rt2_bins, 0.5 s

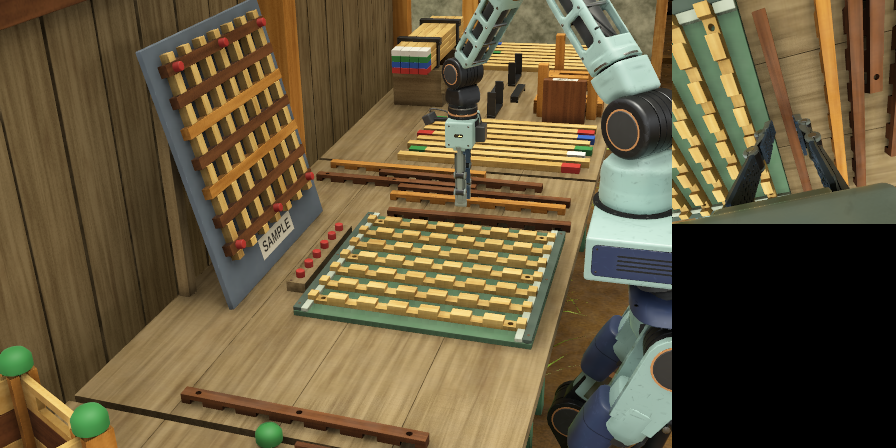R 408 -290 73, -1 1 -100, 3 -100 -1, 34. Base. Camera -4 1531 873, 33 -84 -42, -94 -34 -6

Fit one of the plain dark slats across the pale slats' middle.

0 129 124 126 128 128 128 192 128 128 128
